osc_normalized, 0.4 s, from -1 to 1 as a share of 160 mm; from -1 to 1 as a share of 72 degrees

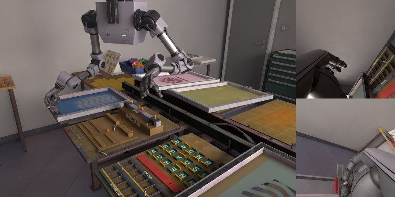R 316 -395 36, -1 1 -100, 49 -87 -1, 2, tips 15 34 108, 22 58 109, 5 44 64, -12 41 58, -27 38 53. L 427 414 282, 42 53 -74, -90 36 -26, 96, tips 15 12 123, 26 -105 124, 5 -106 125, -16 -106 122, -40 -102 103. Base. Camera 1361 842 668, -84 -40 -36, -43 90 0

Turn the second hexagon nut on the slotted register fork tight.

[0.024, 0.006, 0.000, -0.002, -0.002, 0.698, 0.91, 0.000, 0.000, 0.000, 0.001, 0.006, 0.000, 0.000, -0.004, 0.038, 0.001, -0.003, 0.031, 0.001, -0.003, 0.028, 0.000, 0.000, 0.000, 0.000, 0.000, 0.000, -1.00, 0.000, 0.000, 0.000, 0.000, 0.000, 0.000, 0.000, 0.000, 0.000, 0.000, 0.000, 0.000, 0.000, 0.000, 0.000, 0.000, 0.000, 0.000]
